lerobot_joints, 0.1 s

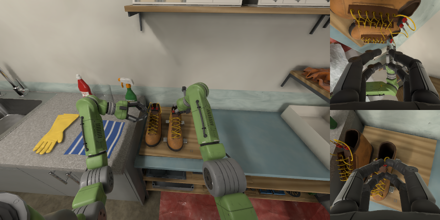R joints -11 9 80 28 38 -102 118, 684 -44 222, 51 21 -83, 29 -96 -6, 0, tips 18 -8 146, 18 9 146, -18 4 147, -18 -6 147. L joints 20 19 28 84 117 -133 -131, 596 156 263, 35 -82 -45, 83 4 56, 14, tips 18 15 147, 18 -15 147, -18 -15 147, -18 15 147. Torso joints 670. Base. Camera 116 15 724, 74 4 -67, 6 -100 1
{"right_j1.pos": -11.3, "right_j2.pos": 9.1, "right_j3.pos": 79.9, "right_j4.pos": 28.4, "right_j5.pos": 37.7, "right_j6.pos": -101.6, "right_j7.pos": 118.3, "right_grip.pos": 0, "right_thumb_x.pos": 18.4, "right_thumb_y.pos": -7.7, "right_thumb_z.pos": 146.3, "right_index_x.pos": 18.4, "right_index_y.pos": 8.7, "right_index_z.pos": 146.4, "right_middle_x.pos": -18.4, "right_middle_y.pos": 4.2, "right_middle_z.pos": 147.3, "right_ring_x.pos": -18.4, "right_ring_y.pos": -6.5, "right_ring_z.pos": 147.2, "left_j1.pos": 20.3, "left_j2.pos": 18.8, "left_j3.pos": 27.7, "left_j4.pos": 84.3, "left_j5.pos": 116.6, "left_j6.pos": -133.4, "left_j7.pos": -131.4, "left_grip.pos": 11, "left_thumb_x.pos": 18.2, "left_thumb_y.pos": 14.9, "left_thumb_z.pos": 146.9, "left_index_x.pos": 18.4, "left_index_y.pos": -15.3, "left_index_z.pos": 146.7, "left_middle_x.pos": -18.4, "left_middle_y.pos": -15.1, "left_middle_z.pos": 146.7, "left_ring_x.pos": -18.4, "left_ring_y.pos": 15.1, "left_ring_z.pos": 146.6, "t1.pos": 669.7, "forward.pos": 0.0, "left.pos": 0.0, "turn_left.pos": 0.0}

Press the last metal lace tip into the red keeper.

{"right_j1.pos": -11.5, "right_j2.pos": 8.6, "right_j3.pos": 79.5, "right_j4.pos": 28.8, "right_j5.pos": 37.1, "right_j6.pos": -100.6, "right_j7.pos": 118.0, "right_grip.pos": 0, "right_thumb_x.pos": 18.4, "right_thumb_y.pos": 1.3, "right_thumb_z.pos": 142.3, "right_index_x.pos": 18.4, "right_index_y.pos": -6.2, "right_index_z.pos": 139.5, "right_middle_x.pos": -18.4, "right_middle_y.pos": -11.8, "right_middle_z.pos": 139.3, "right_ring_x.pos": -18.4, "right_ring_y.pos": 9.5, "right_ring_z.pos": 139.2, "left_j1.pos": 20.2, "left_j2.pos": 18.8, "left_j3.pos": 27.7, "left_j4.pos": 84.3, "left_j5.pos": 116.6, "left_j6.pos": -133.4, "left_j7.pos": -131.4, "left_grip.pos": 11, "left_thumb_x.pos": 18.2, "left_thumb_y.pos": 15.7, "left_thumb_z.pos": 146.1, "left_index_x.pos": 18.4, "left_index_y.pos": -15.4, "left_index_z.pos": 146.4, "left_middle_x.pos": -18.4, "left_middle_y.pos": -15.7, "left_middle_z.pos": 146.6, "left_ring_x.pos": -18.4, "left_ring_y.pos": 15.7, "left_ring_z.pos": 146.5, "t1.pos": 669.7, "forward.pos": 0.0, "left.pos": -0.1, "turn_left.pos": 0.0}
